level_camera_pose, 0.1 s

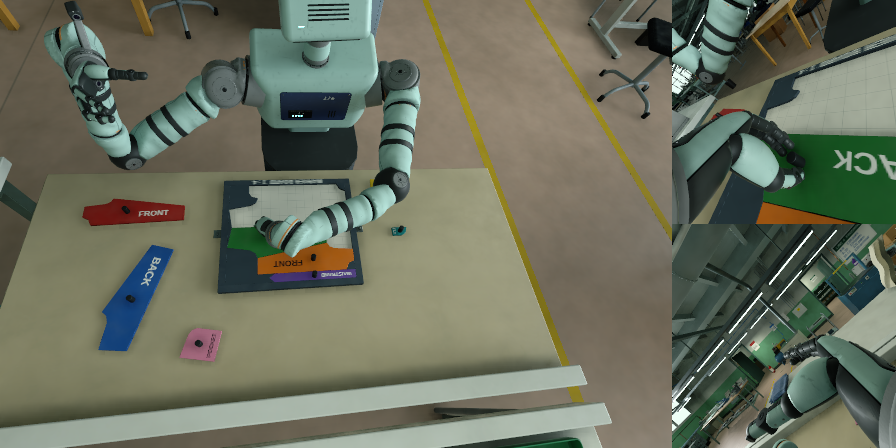R -301 425 448, 95 -10 -28, -29 -3 -96, 81, tips 13 -10 103, 18 89 104, 3 89 105. L -82 838 401, 5 100 7, 80 0 -60, 25, tips 13 -21 104, 20 -58 105, 6 -58 105. Base. Camera 1692, 10 88 47, 99 -11 0
R425606362595490472471497404081t500500500i500500500m500500500 L480709350505600507580500440025t500500500i500500500m500500500 B500500500

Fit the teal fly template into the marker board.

L483701350500600502584501445024i500499500
